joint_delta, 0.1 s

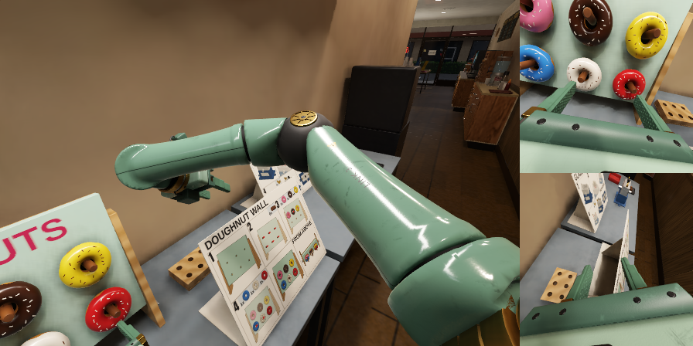R joints 111 27 -114 77 118 -139 -38, 583 -339 334, 13 -78 -61, -75 -48 45, 52. L joints 61 4 -99 95 29 -130 149, 505 -12 166, 95 18 -26, 18 -98 0, 104. Torso joints 372. Base. Head -43 26. Camera 122 -62 640, 66 -61 -44, -68 -73 0

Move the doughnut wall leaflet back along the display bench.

R479478477408547493520501 L437562546596448453466500 B500500500 E501500
